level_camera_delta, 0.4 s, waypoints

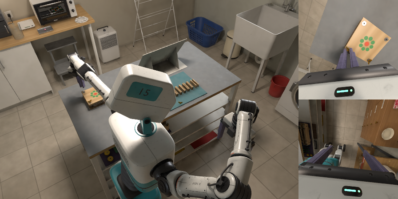R 330 892 562, 0 100 0, 50 0 -86, 128. L -550 1151 1290, 1 100 0, 94 -1 -33, 12. Base. Camera 2132, -3 72 70, 100 4 0

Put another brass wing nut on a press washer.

R500500500 L500516500500500501489 B501500500
